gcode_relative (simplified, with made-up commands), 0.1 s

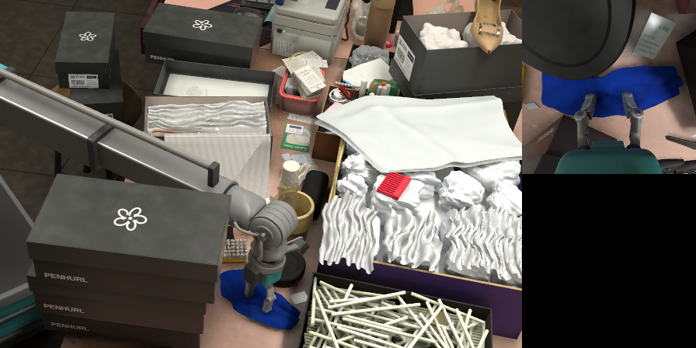R 961 366 762, 1 -11 -99, 99 11 0, 38. Camera 1658 -247 1913, -57 48 -67, 59 80 7

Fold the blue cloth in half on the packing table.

G91 G1 X-0.3 Y0.2 Z0.0 A-0.4 B0.1 C0.0 S28.0
